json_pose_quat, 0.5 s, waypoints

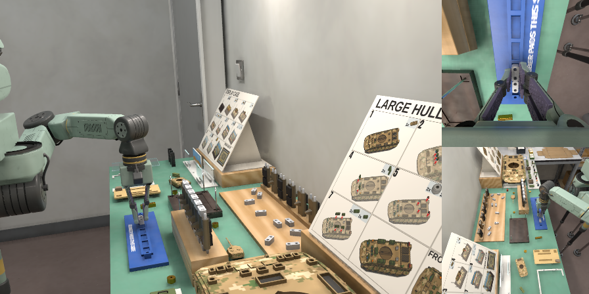R 503 93 848, 0 0 -100, -100 0 0, 14. Base. Camera 459 -1035 1275, 24 95 -22, 96 -26 -6
{"arm": {"position": [0.503, 0.093, 0.848], "rotation": [0.000, 0.706, -0.708, 0.001], "gripper": 0.014}, "base": [0.000, 0.000, 0.000]}

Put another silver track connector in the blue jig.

{"arm": {"position": [0.501, 0.094, 0.837], "rotation": [-0.003, 0.706, -0.708, -0.003], "gripper": 0.000}}
